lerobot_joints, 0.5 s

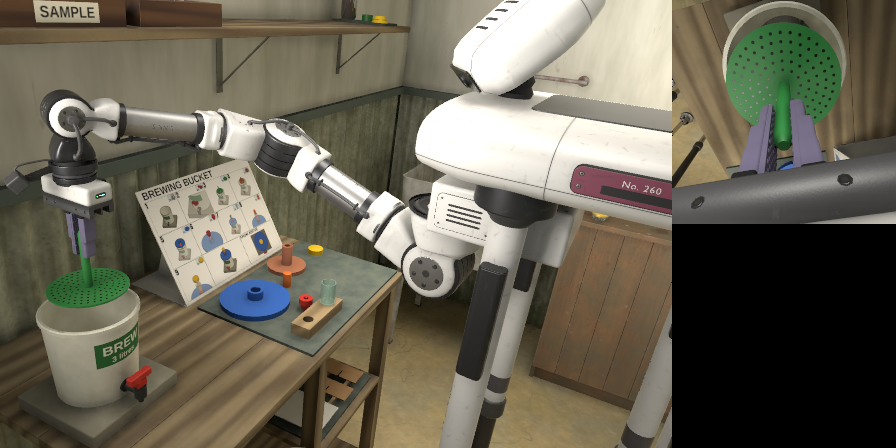R joints 1 114 -89 65 -68 100 -26, 739 340 308, -1 0 -100, 100 4 -1, 13. Torso joints 631. Base. Camera -4 817 722, 45 -80 -39, -85 -51 8
{"j1.pos": 1.1, "j2.pos": 113.7, "j3.pos": -89.4, "j4.pos": 65.5, "j5.pos": -68.0, "j6.pos": 100.2, "j7.pos": -25.6, "grip.pos": 12, "t1.pos": 630.7, "forward.pos": 0.0, "left.pos": 0.0, "turn_left.pos": 0.0}

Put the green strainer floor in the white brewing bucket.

{"j1.pos": 1.2, "j2.pos": 111.9, "j3.pos": -90.3, "j4.pos": 67.1, "j5.pos": -69.2, "j6.pos": 97.9, "j7.pos": -24.7, "grip.pos": 0, "t1.pos": 630.7, "forward.pos": -0.1, "left.pos": -0.1, "turn_left.pos": 0.0}
